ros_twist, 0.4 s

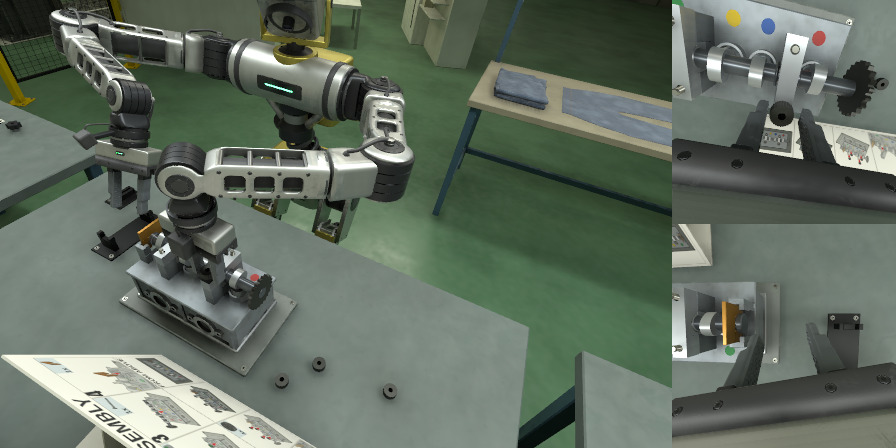R 457 -139 184, 41 8 -91, 20 -98 0, 49. L 512 111 185, -1 0 -100, 4 100 0, 36. Base. Camera 788 447 681, -68 -27 -68, -44 89 9

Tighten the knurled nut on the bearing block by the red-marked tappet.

right_twist: {linear: {x: 0.000, y: 0.000, z: 0.000}, angular: {x: 0.00, y: 0.00, z: 0.00}}
right_gripper: {position: 0.049}
left_twist: {linear: {x: 0.000, y: 0.000, z: -0.003}, angular: {x: 0.00, y: 0.00, z: 2.20}}
left_gripper: {position: 0.036}
cmd_vel: {linear: {x: 0.000, y: 0.000}, angular: {z: 0.000}}
